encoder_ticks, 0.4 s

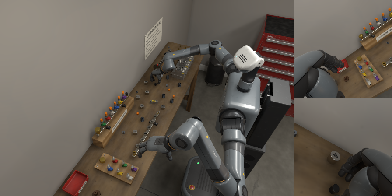R joints 60 75 -70 88 -122 52 -121, 634 -321 38, 0 0 -100, 95 -32 0, 38, tips 17 19 123, 26 74 125, 6 74 125, -13 40 66. L joints -23 75 72 122 95 -103 15, 351 495 382, 0 0 -100, -100 0 0, 96, tips 17 13 122, 29 -106 123, 6 -107 125, -18 -107 121. Torso joints 665. Base. Camera 211 963 1194, 26 -66 -71, -93 -36 0
2730,2900,1250,3045,664,2635,667,38,17,19,123,26,74,125,6,74,125,-13,40,66,1786,2898,2866,3437,3125,877,2215,96,17,13,122,29,-106,123,6,-107,125,-18,-107,121,665,0,0,2048

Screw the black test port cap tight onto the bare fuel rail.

2726,2892,1248,3038,657,2631,671,38,17,20,123,26,74,124,6,73,124,-13,41,66,1786,2898,2867,3438,3125,877,2215,96,17,13,122,29,-106,123,6,-107,125,-18,-107,121,665,0,0,2048
